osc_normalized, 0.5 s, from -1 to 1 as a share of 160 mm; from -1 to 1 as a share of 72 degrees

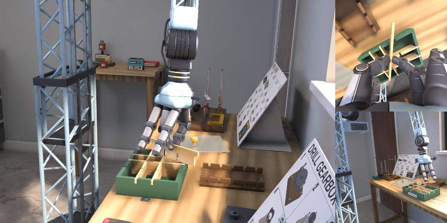R 435 -496 125, -4 -9 -99, -49 -87 10, 0, tips 0 -13 175, 30 108 171, 0 10 177, -30 101 174. Camera 606 -1576 516, -17 95 -26, 98 18 2

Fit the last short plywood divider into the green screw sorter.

[-0.281, -0.179, -0.015, -0.014, 0.002, 0.363, 1.00, 0.000, 0.000, 0.000, 0.000, 0.000, 0.000, 0.000, 0.000, 0.000, 0.000, 0.000, 0.000]
